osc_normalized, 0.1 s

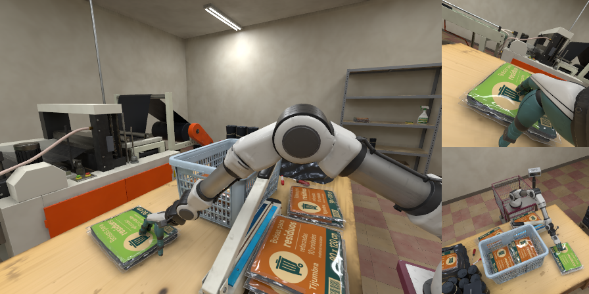R 1080 40 37, 24 17 -96, 96 -17 21, 96, tips 15 -12 123, 21 106 124, 4 106 126, -13 107 122. Camera 563 427 514, 50 -84 -23, -86 -51 -1

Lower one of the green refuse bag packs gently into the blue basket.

[0.037, -0.005, 0.001, 0.000, 0.000, 0.000, -1.00, 0.000, 0.000, 0.000, 0.000, 0.000, 0.000, 0.000, 0.000, 0.000, 0.000, 0.000, 0.000]
